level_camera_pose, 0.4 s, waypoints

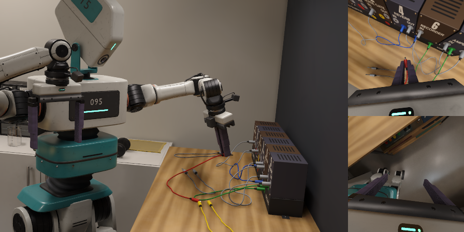R -318 308 1175, 0 100 0, -71 0 -70, 128. L 221 406 1536, 29 94 17, 49 1 -87, 10. Base. Camera 552, 1 18 98, 100 -6 0
R421577544500600500429500430128 L555601634529594517549501413010 B500500500

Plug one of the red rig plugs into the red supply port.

L556601635530594517547501412000
